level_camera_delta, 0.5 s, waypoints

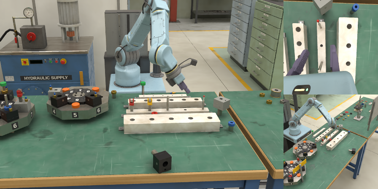R 190 519 1229, 59 81 -2, 22 -18 -96, 61. Base. Camera 655, 0 40 92, 100 0 0

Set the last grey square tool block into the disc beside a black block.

R671534500511448520500 B500500500
